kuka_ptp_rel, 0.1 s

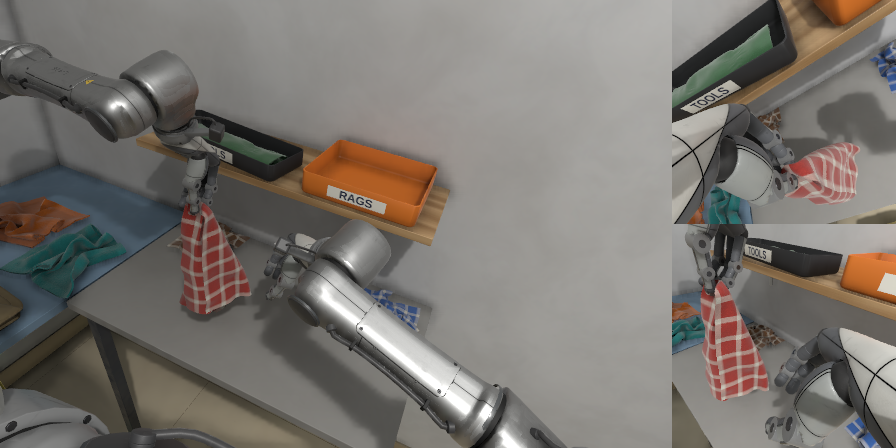R joints 42 67 -41 142 63 -56 66, 496 -115 272, -18 44 -88, 90 43 3, 36, tips 14 25 134, 25 76 135, 6 77 135, -12 77 131. L joints 92 50 -67 129 85 -100 106, 523 67 351, -28 0 -96, -94 -19 28, 0, tips 18 -45 133, 26 -59 135, 6 -59 136, -11 -53 132. Torso joints 762. Base. Camera 62 -352 752, 78 25 -57, 38 -91 13

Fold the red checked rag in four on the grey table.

R: PTP_REL {A1 -2.74, A2 -0.72, A3 0.81, A4 0.53, A5 -4.15, A6 0.57, A7 3.05}
R: GRIP(35.3)
L: PTP_REL {A1 1.60, A2 -0.42, A3 -1.09, A4 -0.81, A5 0.66, A6 -0.26, A7 0.77}
SET_torso({t1 1.5})
